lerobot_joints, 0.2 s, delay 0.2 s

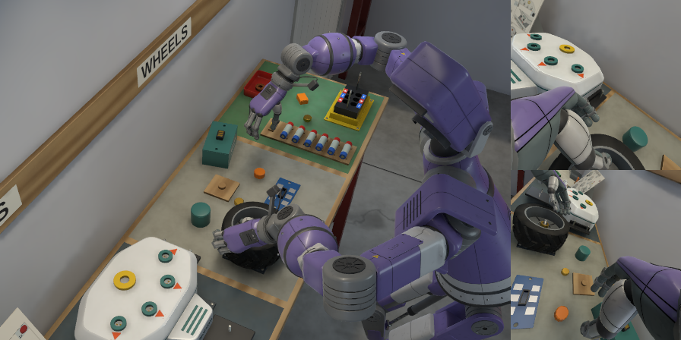R joints 108 66 -79 104 96 -59 -12, 519 -228 1022, -1 0 -100, 67 74 0, 49, tips 15 15 125, 24 79 126, 6 79 125, -10 40 66. L joints -45 127 51 125 32 -48 161, 535 123 989, 33 -66 -67, -76 -61 23, 53, tips 15 -13 124, 21 -81 125, 4 -81 125, -13 -81 122. Torso joints 441. Base. Camera 369 1076 2149, 9 -71 -70, -98 -19 7
{"right_j1.pos": 108.2, "right_j2.pos": 66.0, "right_j3.pos": -79.4, "right_j4.pos": 103.5, "right_j5.pos": 96.0, "right_j6.pos": -58.9, "right_j7.pos": -12.1, "right_grip.pos": 51, "right_thumb_x.pos": 15.1, "right_thumb_y.pos": 14.6, "right_thumb_z.pos": 124.6, "right_index_x.pos": 23.8, "right_index_y.pos": 78.8, "right_index_z.pos": 125.7, "right_middle_x.pos": 6.3, "right_middle_y.pos": 78.9, "right_middle_z.pos": 125.4, "right_ring_x.pos": -9.9, "right_ring_y.pos": 40.2, "right_ring_z.pos": 66.3, "left_j1.pos": -44.8, "left_j2.pos": 127.5, "left_j3.pos": 50.5, "left_j4.pos": 125.1, "left_j5.pos": 31.8, "left_j6.pos": -48.4, "left_j7.pos": 161.3, "left_grip.pos": 56, "left_thumb_x.pos": 14.7, "left_thumb_y.pos": -12.6, "left_thumb_z.pos": 124.0, "left_index_x.pos": 20.8, "left_index_y.pos": -80.8, "left_index_z.pos": 125.4, "left_middle_x.pos": 4.2, "left_middle_y.pos": -81.0, "left_middle_z.pos": 125.4, "left_ring_x.pos": -13.0, "left_ring_y.pos": -81.5, "left_ring_z.pos": 121.7, "t1.pos": 440.9, "forward.pos": 0.0, "left.pos": 0.0, "turn_left.pos": 0.0}

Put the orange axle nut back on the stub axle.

{"right_j1.pos": 107.9, "right_j2.pos": 65.8, "right_j3.pos": -79.6, "right_j4.pos": 104.0, "right_j5.pos": 95.3, "right_j6.pos": -58.5, "right_j7.pos": -11.4, "right_grip.pos": 51, "right_thumb_x.pos": 15.1, "right_thumb_y.pos": 15.4, "right_thumb_z.pos": 124.6, "right_index_x.pos": 23.8, "right_index_y.pos": 78.7, "right_index_z.pos": 125.8, "right_middle_x.pos": 6.4, "right_middle_y.pos": 78.6, "right_middle_z.pos": 125.4, "right_ring_x.pos": -9.9, "right_ring_y.pos": 40.2, "right_ring_z.pos": 66.6, "left_j1.pos": -32.9, "left_j2.pos": 118.0, "left_j3.pos": 47.7, "left_j4.pos": 129.4, "left_j5.pos": 40.4, "left_j6.pos": -46.6, "left_j7.pos": 150.3, "left_grip.pos": 55, "left_thumb_x.pos": 14.8, "left_thumb_y.pos": -12.2, "left_thumb_z.pos": 124.0, "left_index_x.pos": 20.8, "left_index_y.pos": -81.0, "left_index_z.pos": 125.4, "left_middle_x.pos": 4.2, "left_middle_y.pos": -80.4, "left_middle_z.pos": 125.3, "left_ring_x.pos": -12.5, "left_ring_y.pos": -82.2, "left_ring_z.pos": 121.5, "t1.pos": 440.9, "forward.pos": 0.1, "left.pos": 0.0, "turn_left.pos": 0.0}
